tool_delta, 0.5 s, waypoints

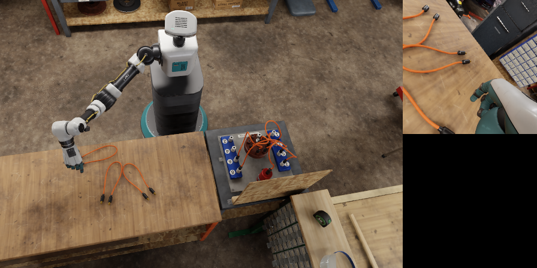R -474 1466 540, -10 99 -5, 45 0 -89, 47, tips 15 5 123, 15 89 124, 6 44 74, -10 40 66, -21 39 60. Base. Camera 2387, 9 89 45, 100 -10 0

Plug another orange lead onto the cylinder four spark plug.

R507498551500500496501t500500500i500500500m500500499r500500500l501500500 B500500500
